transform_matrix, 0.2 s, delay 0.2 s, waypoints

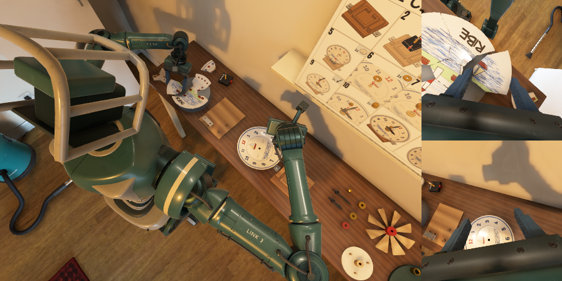R 413 -346 204, 61 17 -77, 27 -96 0, 83. L 419 166 69, -39 7 -92, -20 97 16, 72. Base. Camera 15 -349 906, 28 25 -93, 54 -84 -6
right matrix: 0.744 0.266 0.613 0.413 0.206 -0.964 0.167 -0.346 0.635 0.002 -0.772 0.204; gripper: 0.083
left matrix: -0.898 -0.196 -0.395 0.419 -0.244 0.967 0.075 0.166 0.367 0.163 -0.916 0.069; gripper: 0.072
base: 0.000 0.000 0.000

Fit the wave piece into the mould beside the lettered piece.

right matrix: 0.745 0.260 0.615 0.413 0.204 -0.965 0.163 -0.346 0.636 0.004 -0.772 0.204
left matrix: -0.898 -0.200 -0.392 0.420 -0.245 0.967 0.068 0.160 0.365 0.157 -0.918 0.062; gripper: 0.067
